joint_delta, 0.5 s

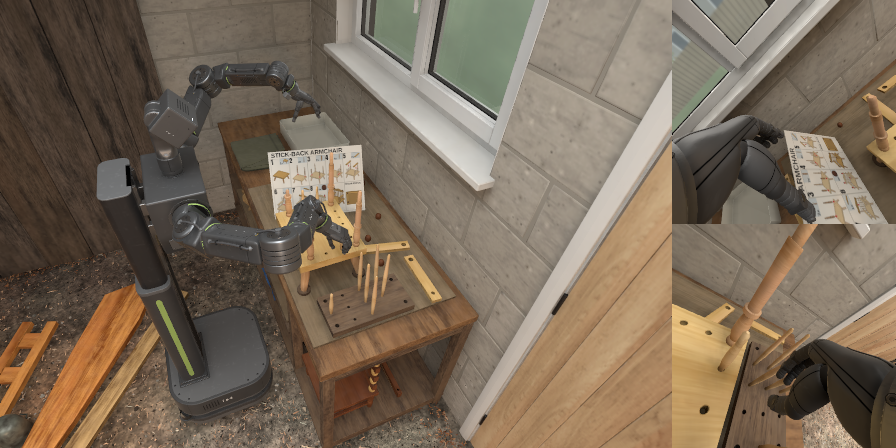R joints 120 53 -129 123 58 -71 101, 502 -237 261, 0 1 -100, 92 -40 0, 22, tips 13 22 104, 18 57 105, 3 56 105, -11 57 102, -24 59 92. L joints 137 48 -115 94 96 -72 44, 562 235 495, 0 0 -100, -100 0 0, 81, tips 13 10 103, 18 -89 104, 3 -90 105, -11 -90 102, -24 -88 86. Torso joints 714. Base. Camera 113 -1102 1243, 29 67 -68, 92 -38 2

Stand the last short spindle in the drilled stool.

R378710475561302512491501t500500500i500500500m500500500r500500500l500500500 B500500500
